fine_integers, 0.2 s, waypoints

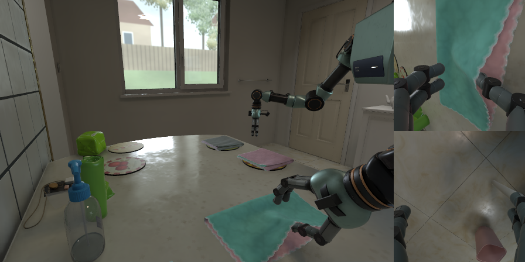R 516 -399 752, 0 0 -100, 0 100 0, 126, tips 0 -75 146, 12 74 147, -12 74 147. L 426 547 817, 49 -52 -70, -48 51 -72, 39, tips 0 29 146, 12 -27 147, -12 -27 147. Camera 500 945 1074, 28 -93 -24, -96 -29 -1
51576,-39936,75240,9,-31392,26,12610,0,-7488,14559,1151,7362,14674,-1151,7362,14675,42645,54740,81713,-9786,24673,-10442,3868,0,2861,14569,1151,-2696,14659,-1151,-2739,14665

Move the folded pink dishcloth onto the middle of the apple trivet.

51554,-39945,75253,8,-31404,15,12610,0,-7487,14559,1152,7360,14675,-1152,7360,14675,40894,56410,82143,-10311,25058,-10638,7835,0,4884,14561,1151,-4783,14658,-1152,-4807,14658
